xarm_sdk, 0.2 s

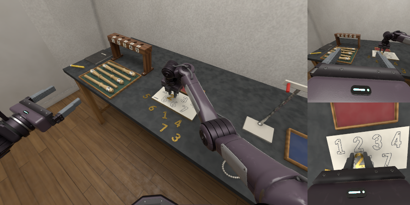R 682 -157 50, 19 -19 -96, -69 -73 1, 29. L 466 284 283, 87 -48 -7, -49 -87 -8, 110. Camera 134 -4 598, 66 -5 -75, -7 -100 0
right.set_servo_cartesian([682.3, -156.8, 50.0, 179.4, -15.4, -43.1])
right.set_gripper_position(221)
left.set_servo_cartesian([465.5, 283.7, 283.0, -132.9, -84.0, -76.3])
left.set_gripper_position(850)

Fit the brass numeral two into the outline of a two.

right.set_servo_cartesian([691.0, -166.5, 50.1, 179.4, -15.4, -43.1])
right.set_gripper_position(193)
left.set_servo_cartesian([465.5, 283.6, 283.0, -132.2, -84.0, -76.9])
